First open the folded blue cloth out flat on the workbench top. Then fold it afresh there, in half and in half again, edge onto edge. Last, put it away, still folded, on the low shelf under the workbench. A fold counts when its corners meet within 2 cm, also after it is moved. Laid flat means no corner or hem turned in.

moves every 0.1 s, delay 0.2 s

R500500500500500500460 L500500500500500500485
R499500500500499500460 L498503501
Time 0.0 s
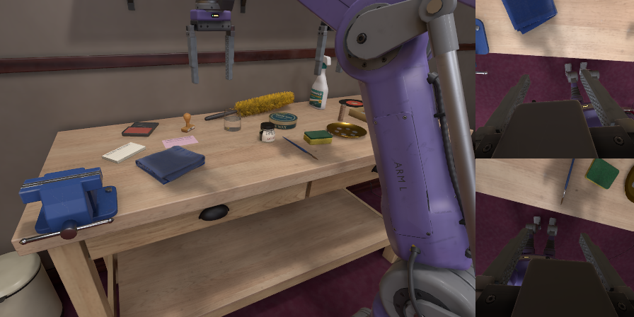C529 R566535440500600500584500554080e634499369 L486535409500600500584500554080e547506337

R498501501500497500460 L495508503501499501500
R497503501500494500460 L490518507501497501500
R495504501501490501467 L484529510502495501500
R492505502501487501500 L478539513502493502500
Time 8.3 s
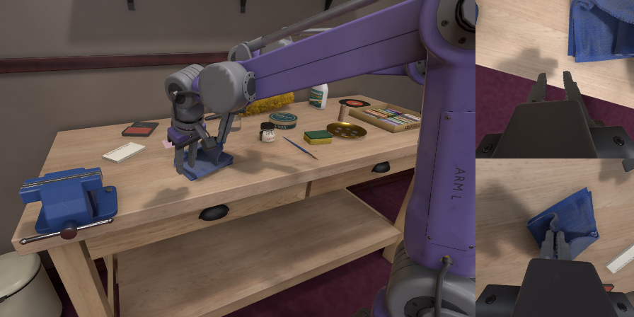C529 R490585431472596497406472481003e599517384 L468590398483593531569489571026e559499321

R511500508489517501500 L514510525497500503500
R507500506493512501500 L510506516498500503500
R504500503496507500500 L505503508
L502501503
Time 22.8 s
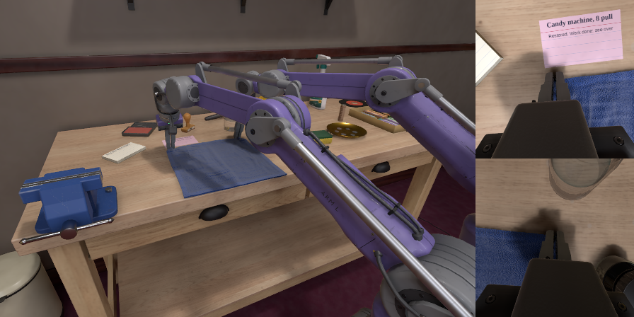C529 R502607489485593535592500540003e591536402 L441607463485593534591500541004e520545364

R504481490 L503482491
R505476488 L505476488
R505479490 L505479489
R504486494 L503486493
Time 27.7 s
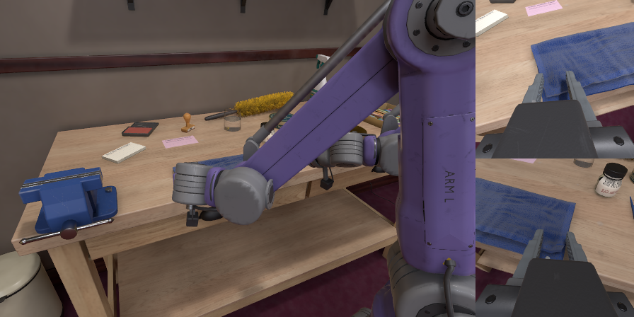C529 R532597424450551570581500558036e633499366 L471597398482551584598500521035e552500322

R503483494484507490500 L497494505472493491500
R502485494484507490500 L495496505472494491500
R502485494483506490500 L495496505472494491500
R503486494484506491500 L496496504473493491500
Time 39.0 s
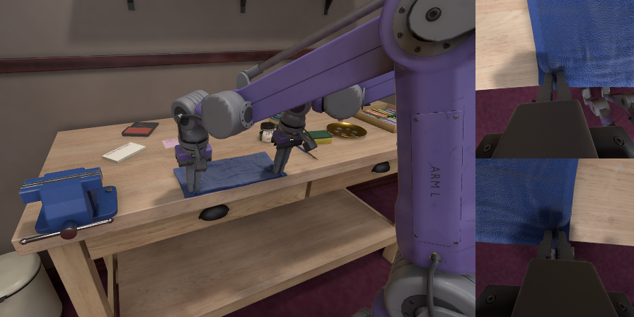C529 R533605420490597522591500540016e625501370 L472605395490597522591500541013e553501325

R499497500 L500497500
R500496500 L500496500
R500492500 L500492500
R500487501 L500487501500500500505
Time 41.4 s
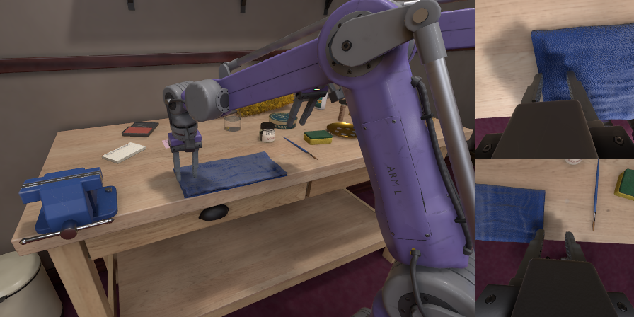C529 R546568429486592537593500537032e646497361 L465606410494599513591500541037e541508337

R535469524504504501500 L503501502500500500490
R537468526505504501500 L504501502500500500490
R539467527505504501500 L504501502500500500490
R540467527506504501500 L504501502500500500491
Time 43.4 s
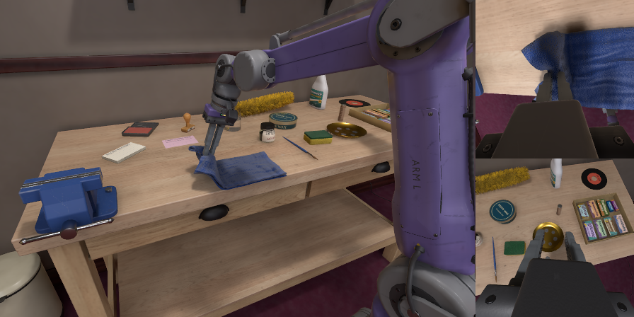C529 R627513484493573568599499510032e640497344 L482588417468595502587528539008e554502331

R512496508 L534492514492500518500
R508497505501501500500 L534500513491500519500
R504498503 L534505512491500519500
L533509512491500518500
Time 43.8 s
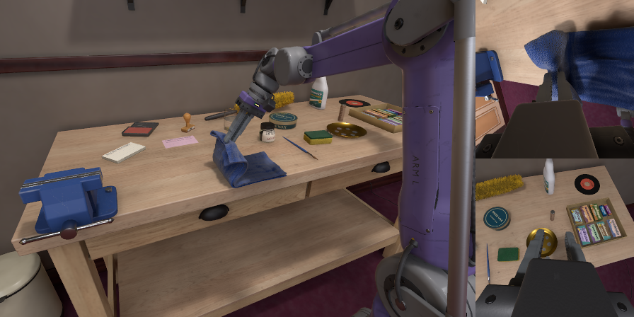C529 R634510488493571570600500509032e638497348 L497582423445583491577554534008e559501332

L530512511492500517500
L527513510493500515500
L524515509494500513500
L520516508494500512500
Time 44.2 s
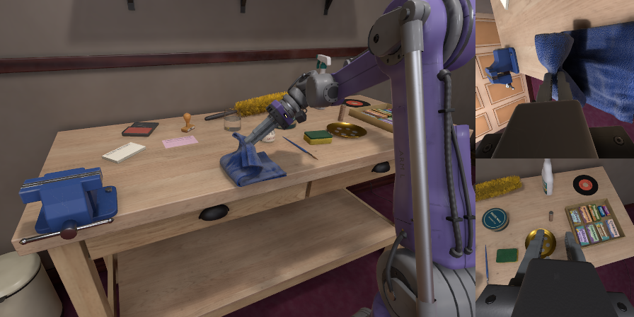C529 R634510489494571570600500508032e638497349 L511586428425564482559577526007e562505343

L517516508494500511500
L516516507495500510500
L513514506496500508500
L509510504497500505500
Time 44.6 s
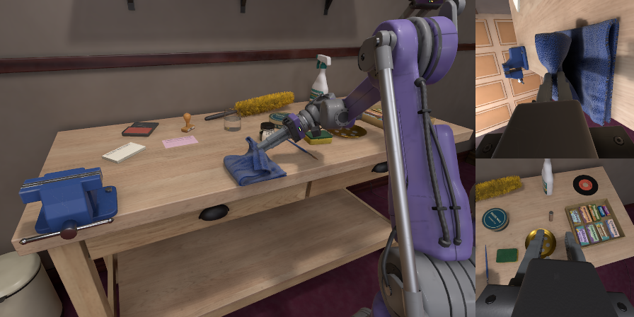C529 R634510489494571570600500508032e638497349 L519593432415547478543588519007e566512356

L504505502499500502500
L501502500
hold
L500500500
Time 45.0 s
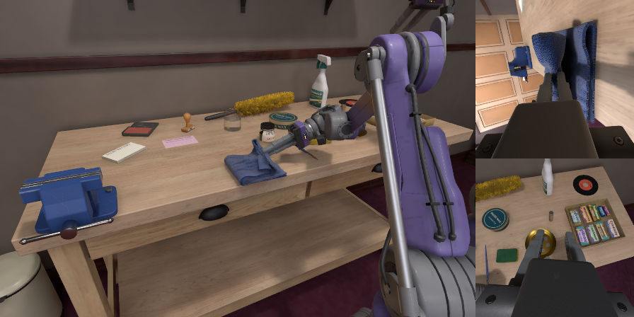C529 R634510489494571570600500508032e638497349 L523596433412540476537591516007e568518362

hold
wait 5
L500500500500500501500
L501500500
L503501501
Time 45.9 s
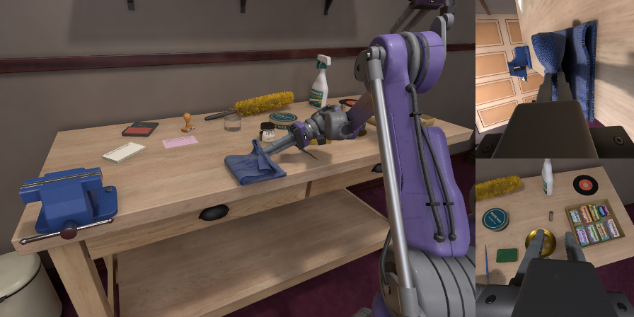C529 R634510489494571570600500508032e638497349 L523596433412541476537591516007e568518362

L504500502500500500528
hold
L502499501
hold
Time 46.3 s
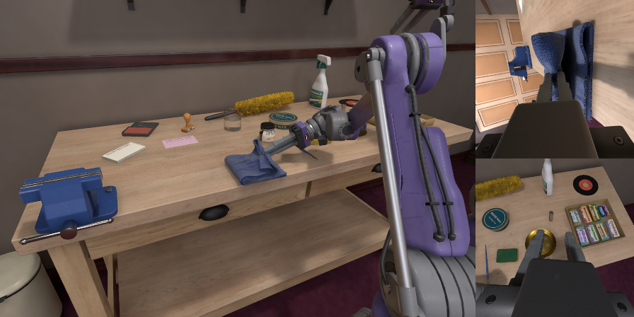C529 R634510489494571570600500508032e638497349 L524596433411540476537591517008e569518363

L502499501
L503498501
L505497502
L507495503
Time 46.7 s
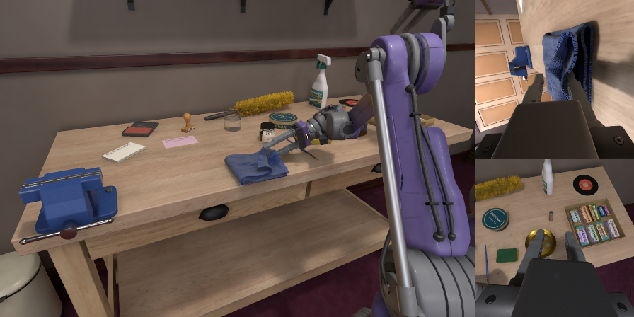C529 R634510489494571570600500508032e638497349 L525596434411540476537591517035e569518363

L511492505
L515489507
L517488505499504498500
L518488499499511494500
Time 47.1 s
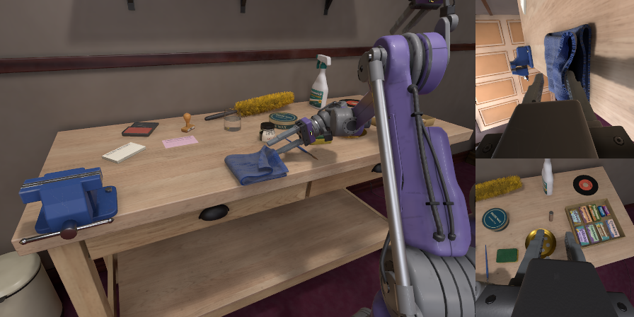C529 R634510489494571570600500508032e638497349 L530592436411540476537591516035e571518363

L516489492499517491500
L512491486498522489500
L507494485498521490500
L505497489499515492500
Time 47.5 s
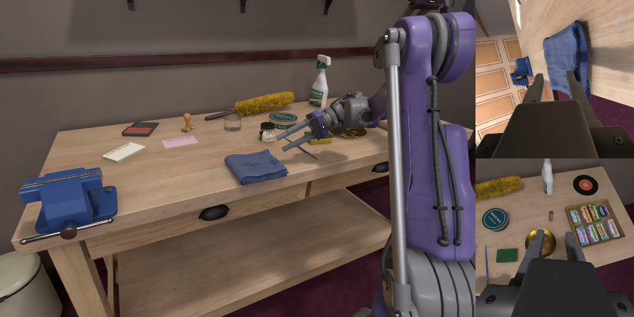C529 R634510489494571570600500508032e638497349 L536588434413549493548587507035e571511354

L503499495499509495500
hold
L500500500
hold
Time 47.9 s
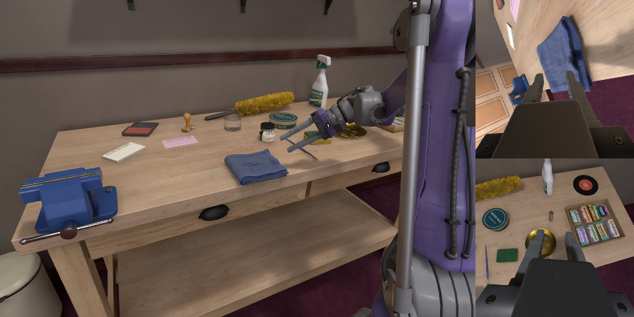C529 R634510489494571570600500508032e638497349 L538587430419557509557582494035e568503338

hold
L494502500500501499500
L487504501500501498500
L477507501500502497500
L469510502499503496500
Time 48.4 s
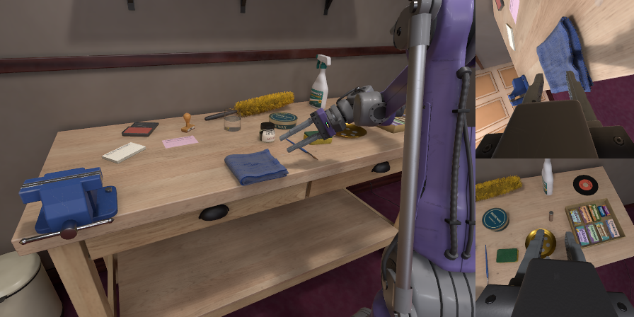C529 R634510489494571570600500508032e638497349 L537587430419558509557582494035e568502337

L469514501499503495500
L473516501500502496500
L484517501500501498500
L494517500500501499500
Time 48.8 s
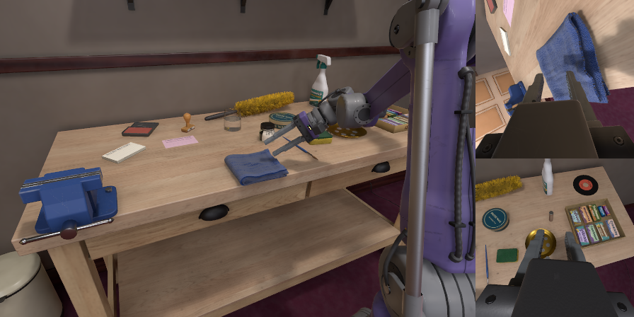C529 R634510489494571570600500508032e638497349 L525592431423563511562578491035e565502336

L500514497500504500500
L502509494500507500500
L503504491500509500500
L503501490500511500500
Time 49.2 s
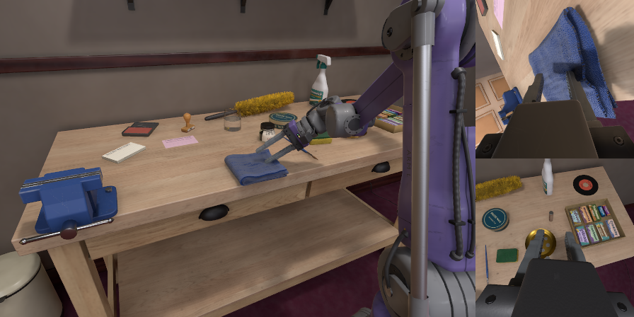C529 R634510489494571570600500508032e638497349 L521599430424564514563577489035e564503338

L502496490500510500500
L502490493500508500500
L502481496
L503475497500502500500
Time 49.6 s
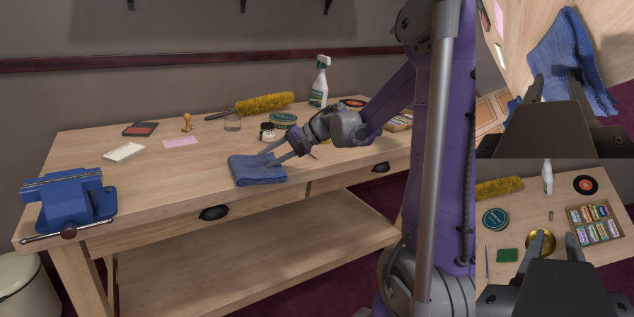C529 R634510489494571570600500508032e638497349 L522599426427564525560577480035e564500330

L510479491500503500500
L519487483500504501500
L525494478501505502500
L528498477501505501500
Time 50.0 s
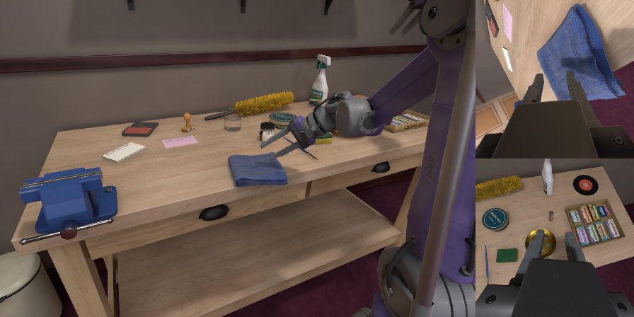C529 R634510489494571570600500508032e638497349 L524590424429564529559577476035e564498319

L527500477500505501500
L525500479500505501500
L519501484500504501500
L513501489
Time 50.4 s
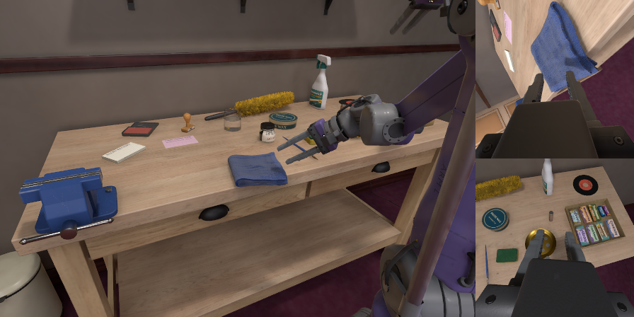C529 R634510489494571570600500508032e638497349 L536588414430562535556578472035e563497307

L506500495500501500500
L501500499
hold
hold
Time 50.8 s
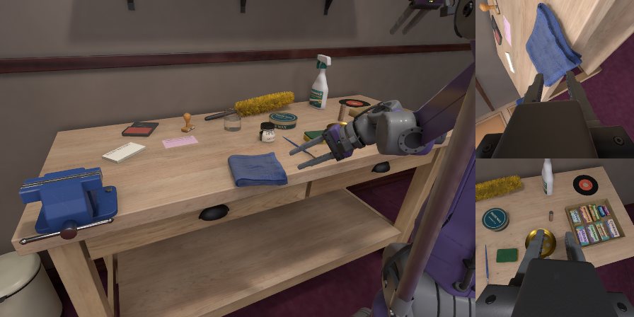C529 R634510489494571570600500508032e638497349 L542588408431562538554579470035e561497302

L502505500502501503539
L503512499504502507500
L501521500505502508500
L498529502504501507500
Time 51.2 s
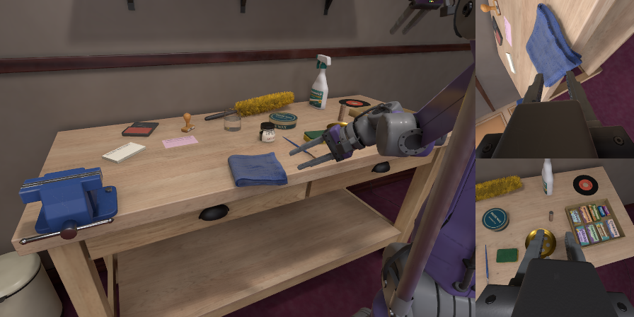C529 R634510488494571570600500508032e638497349 L542590408429558540551581471035e561497306

L494532504502501504500
L490531505
L486522508500500500500
L482512510
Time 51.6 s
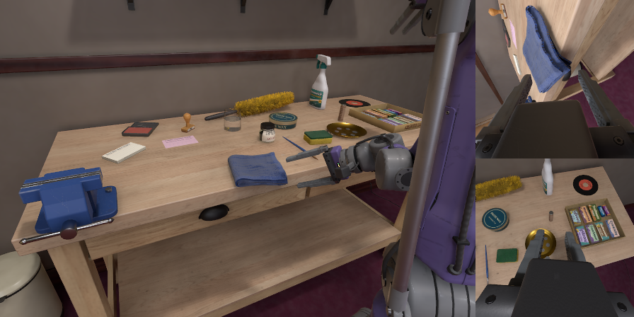C529 R634510489494571570600500508032e638497349 L541601409426550544543587475074e565498322

L480505511
L480502512
L483500511
L487499508500500500486
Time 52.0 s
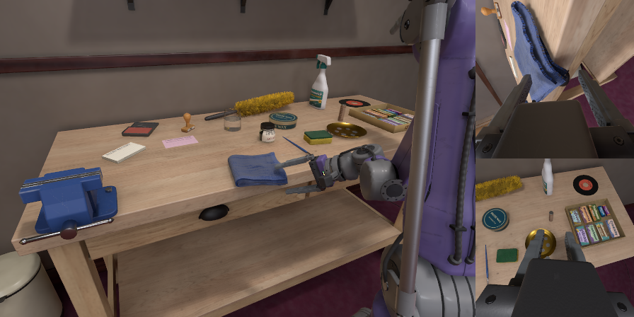C529 R634510489494571570600500508032e638497349 L534607413425550544543587475074e566501332

L495496503
L502493499500500500470
L505493497
L505495496500500500480
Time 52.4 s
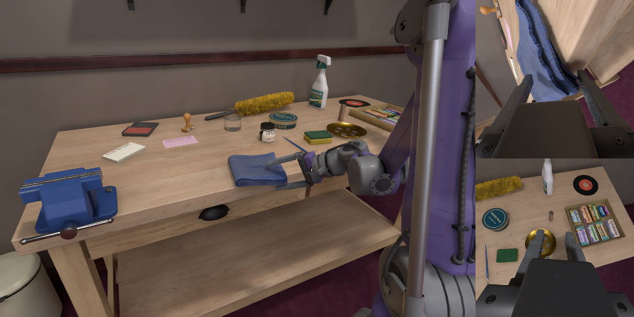C529 R634510489494571570600500508032e638497349 L528607417426550544543587474063e565501332

L506497497
L506499497500500500482
L505502497
L504504497500500500493
